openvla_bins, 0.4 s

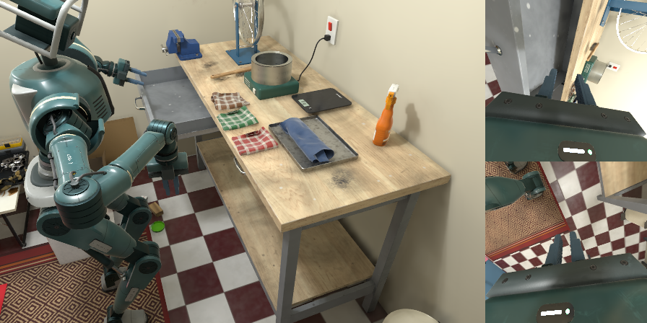R -210 86 1081, 1 79 61, 99 -11 13, 16. L -466 -385 1678, 86 20 47, 42 -78 -45, 36. Base. Camera 1647, -1 -79 -61

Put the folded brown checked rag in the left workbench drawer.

128 128 128 128 128 128 36 186 149 123 132 148 158 84 128 128 128
